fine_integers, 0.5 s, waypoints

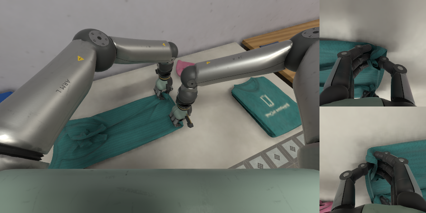R 430 -106 19, 0 1 -100, -38 93 1, 2, tips 0 -7 140, 23 11 144, 0 13 145, -23 11 144. L 600 -25 21, -1 0 -100, 38 -93 -1, 7, tips 0 12 142, 23 -12 145, 0 -13 144, -23 -13 144. Base. Head 0 58. Camera 123 -1 651, 53 0 -85, 0 -100 0
42961,-10596,1885,6000,-30814,-113,188,0,-691,13992,2303,1138,14425,0,1267,14472,-2303,1073,14402,60032,-2491,2057,-30773,-6021,82,681,0,1157,14223,2303,-1232,14519,0,-1294,14393,-2303,-1254,14391,0,0,0,-16,10110

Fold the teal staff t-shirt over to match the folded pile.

42799,-10310,1604,5993,-30784,-73,0,0,697,13395,2303,238,14181,0,259,14172,-2303,255,14206,59851,-2155,1516,-30794,-6026,70,0,0,-719,13285,2303,-262,14190,0,-240,14161,-2303,-293,14116,-16,18,1,-16,10105
